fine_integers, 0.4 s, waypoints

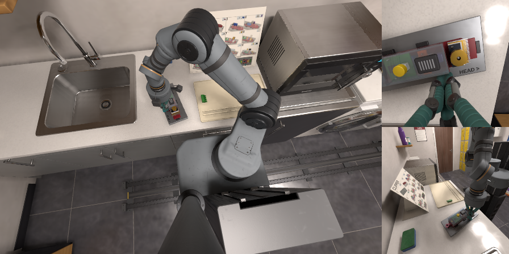R 401 239 45, 1 0 -100, -73 -69 -1, 2. Base. Camera -4 161 766, 36 -5 -93, -15 -99 0
40143,23911,4475,-28782,12429,-120,186,0,0,0

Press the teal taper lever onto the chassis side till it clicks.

40022,23837,4777,-28785,12442,-108,0,-2,-17,-1
